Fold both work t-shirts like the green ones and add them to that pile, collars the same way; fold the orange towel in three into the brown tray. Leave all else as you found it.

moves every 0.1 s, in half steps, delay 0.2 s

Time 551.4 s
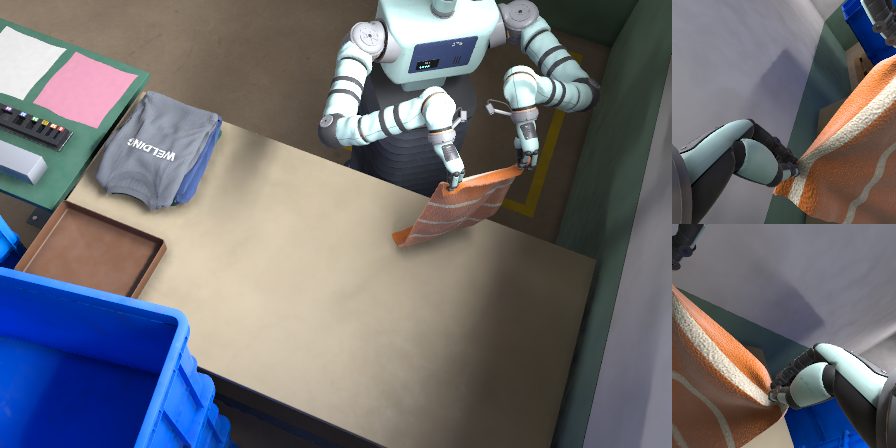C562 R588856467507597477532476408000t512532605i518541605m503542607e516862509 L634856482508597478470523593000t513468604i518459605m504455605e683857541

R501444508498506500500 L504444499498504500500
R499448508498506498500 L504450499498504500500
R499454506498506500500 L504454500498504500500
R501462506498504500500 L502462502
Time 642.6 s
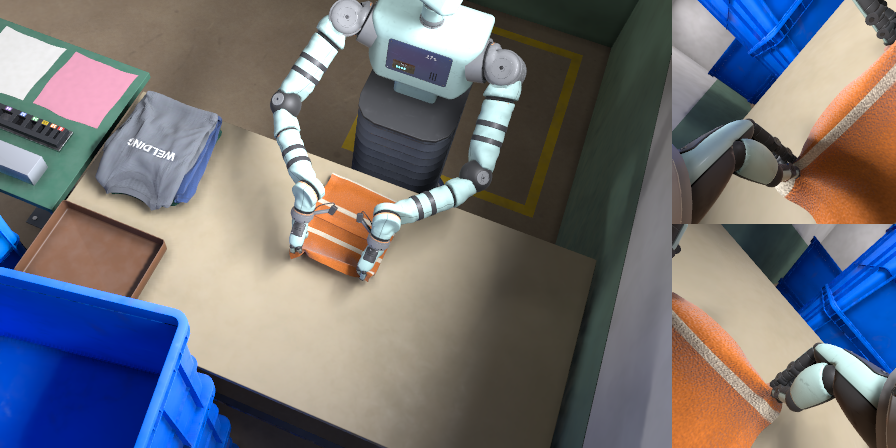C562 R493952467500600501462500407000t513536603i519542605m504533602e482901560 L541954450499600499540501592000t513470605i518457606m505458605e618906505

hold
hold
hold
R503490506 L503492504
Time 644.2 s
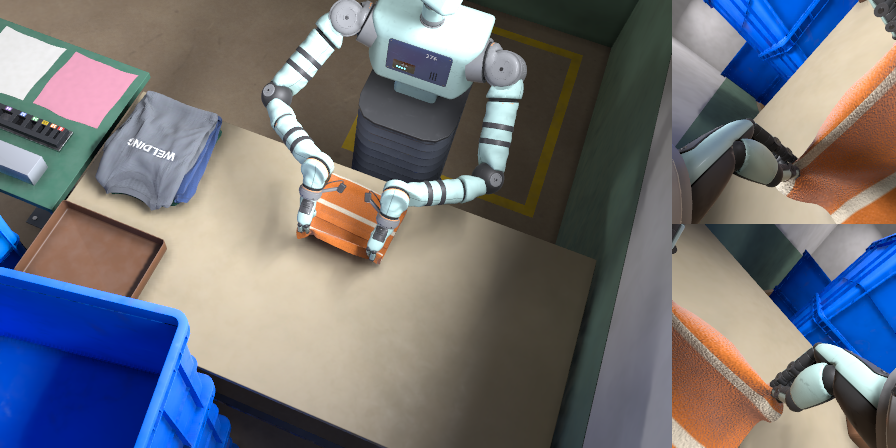C562 R499938477498600496462495408000t513536603i518542605m504533602e475901567 L547942460498600496538504593000t513470605i518457606m505458605e627908505

R517476542492500503500 L516482536492500503500
R518478547491500505500 L517484540491500505500
R520482549491500505500e484506528 L519484543489500505500
R520484549492500503500 L519486543490500503500
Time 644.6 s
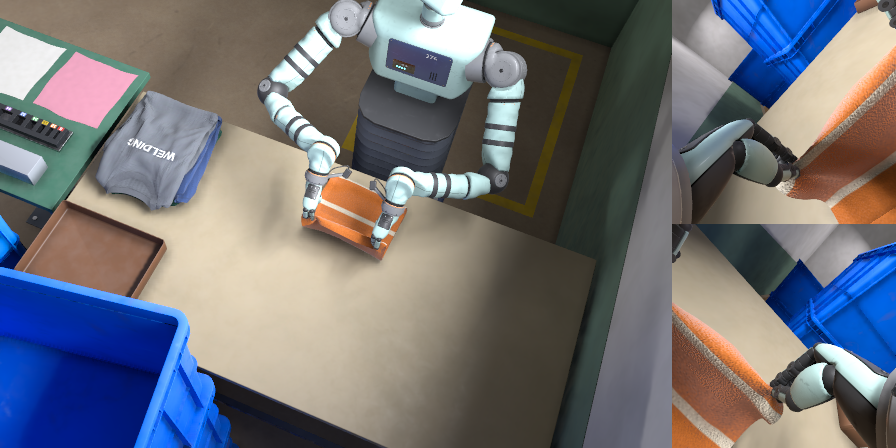C562 R502934486496599490462489408000t513536603i518542605m504533602e472903573 L550938467496600491538510592000t513470605i518457606m505458605e631911507

R520486549492500503500 L519488543492500503500
R520490547489500505500 L517492542491500505500e522514515
R520494547489500505500 L517496540489500505500e522514515
R518502547489500505500 L517502538487500504500e522516517
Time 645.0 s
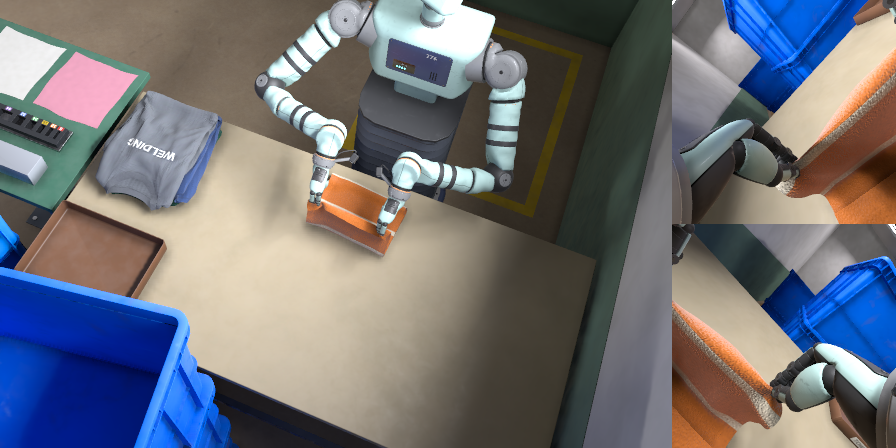C562 R506931496493598483463481409000t513536603i518542605m504533602e469905579 L553935476492598484537518591000t513470605i518457606m505458605e637916511

R519512545489500507500 L517508538487500504500
R521518545487500506500 L516512536487500504500
R520522547487500504500 L516518536487500504500
R519526545487500504500 L516520536487500504500
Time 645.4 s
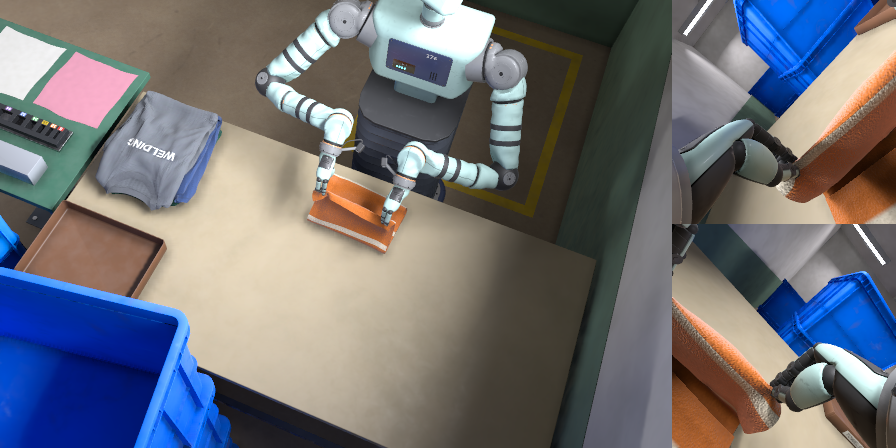C562 R510932506489596474464471411000t513536603i518542605m504533602e469910587 L556937484489596474536528589000t513469605i518457606m505458605e642920515

R517528542487500506500 L516522534487500504500
R515528540487500506500e502512534 L514522532487500504500e522508517
R516528536487500504500 L514522530487500504500e520506515
R514530534489500505500 L512526530489500505500e518508516
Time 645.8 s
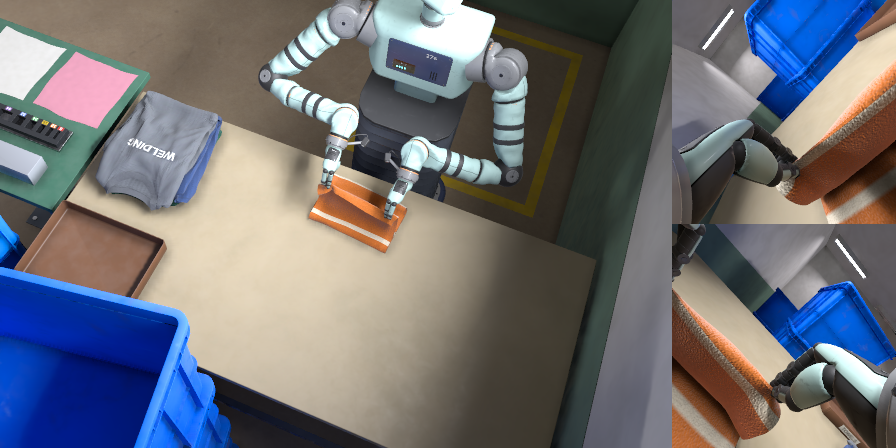C562 R514938515485592464465461415000t513536603i518542605m504533602e471916596 L560941492485593465535538586000t513469605i518457606m505458605e647924521

R514532536491500505500 L513526528489500505500
R514532534491498505500 L513526526489500505500
R512534530490498503500 L511528526491500505500
R511532526492500503500 L509528521492500503500
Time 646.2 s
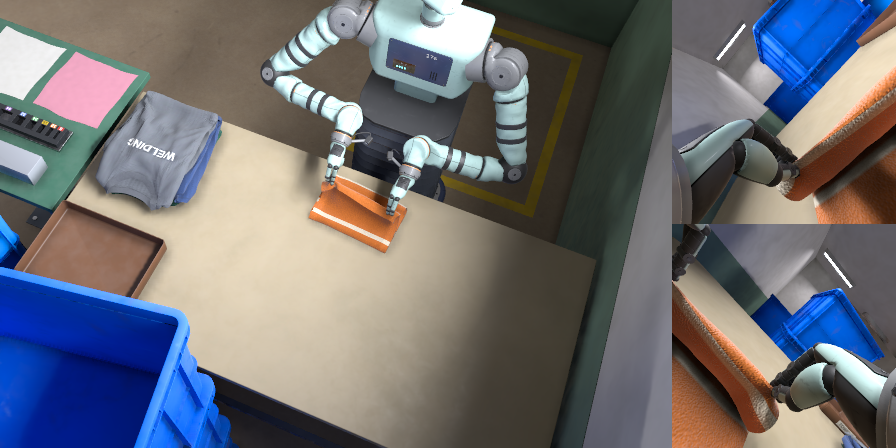C562 R517946523482588456467452419000t513536603i518542605m504533602e472919605 L562948498481588456533548582000t513469605i518457606m505458605e652926525

R511530524492500503500 L508526519492500503500
R510528519492500503500 L508524517494500503500
R506526517494500503500e505504509 L508522513494500501500e503502506
R504522515496500503500 L506518513494500501500e501502504
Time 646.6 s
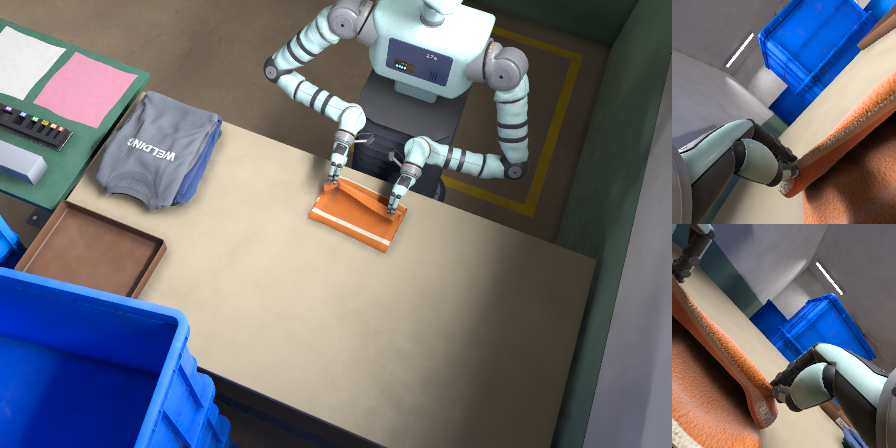C562 R519953527480585450468447422000t513536603i518542605m504533602e474921609 L564954502480585451532553579000t513469605i518457606m505458605e654928529

R504518513496500501500 L505516511496500501500e501502506
R505514511496500501500 L505512509498500502500e501502506
R503512508 L505510507498500502500
R501506506
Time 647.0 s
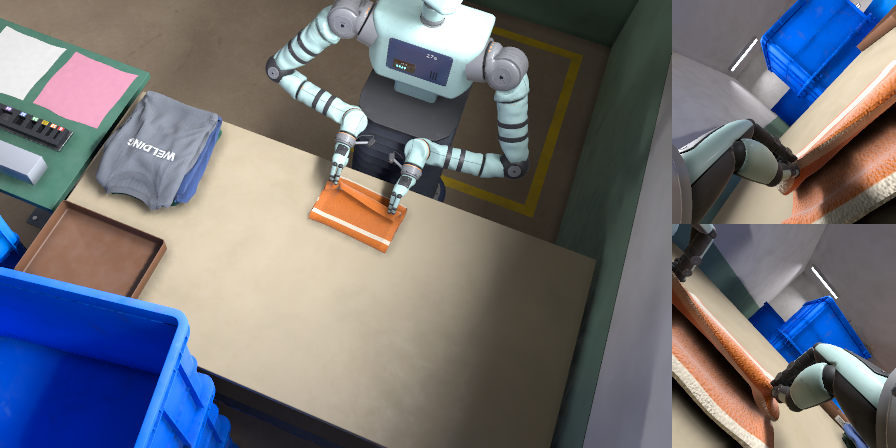C562 R520958530478582447469443424000t513536603i518542605m504533602e476922612 L565958504478583448531556577000t513469605i519457606m505457605e655928530

hold
hold
hold
Rt503521490i497481490m500499499 L502496502498500500500t503472487i497519491m499507496
R502496502t501505497i499497497m500507501 Lt501489495i499504497m499496499
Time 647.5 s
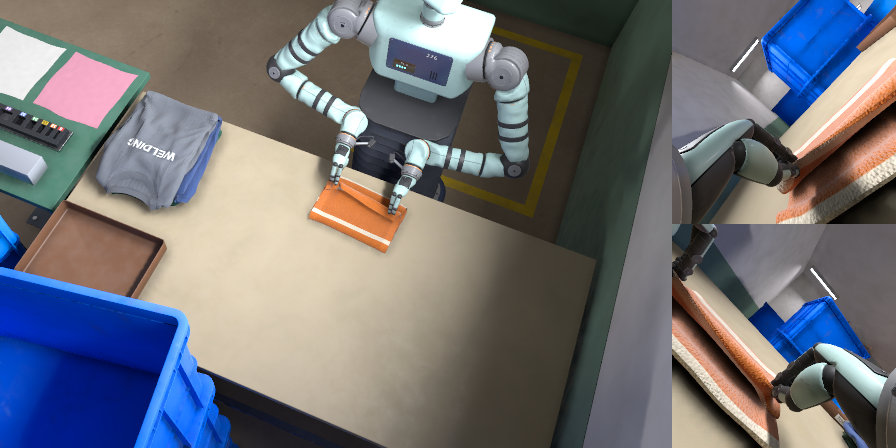C562 R520960531478582447469443424000t513536603i518542605m504533602e476923612 L565959505478582448531557576000t513469605i519457606m505457605e655929531

Rt500486502i500515501m499522504 Lt500509499i499486500m499483501
R502496502t500477502i500519500m499527503 L502496502t500516500i500481500m499480501
R501494504m499522503 L501496504t501520500i499480499m499483500
R503494504t500487500i499512499m500513500 L501496504t500513500i500488499
